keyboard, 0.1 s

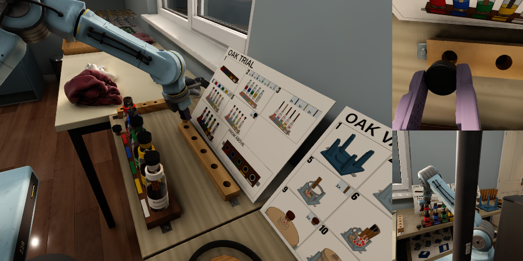R -24 394 612, 27 94 22, 64 0 -77, 29. Base. Camera 477, 1 60 80, 100 -1 0

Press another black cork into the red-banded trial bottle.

> a16 r15 s5 x28
